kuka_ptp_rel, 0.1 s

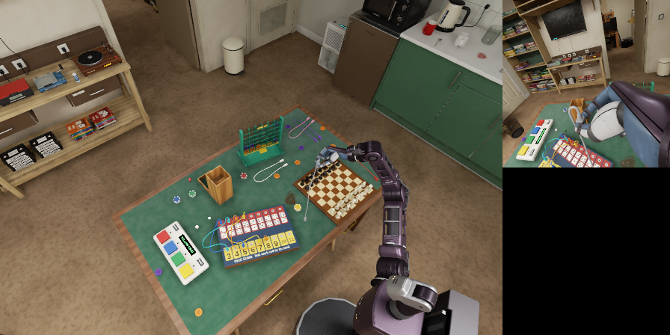R joints 133 72 -81 84 99 -78 70, 479 -354 560, 44 69 -57, 84 -54 0, 1, tips 13 30 104, 13 50 106, 6 37 55, -8 35 49, -18 34 44. Torso joints 602. Base. Camera 397 374 1472, 28 -52 -81, -88 -48 0

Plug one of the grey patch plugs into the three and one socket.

PTP_REL {A1 0.06, A2 -0.10, A3 0.00, A4 0.19, A5 -0.09, A6 -0.03, A7 0.25}
GRIP(0.0)
SET_base({forward 1.6, left -2.4, turn_left 0.16})
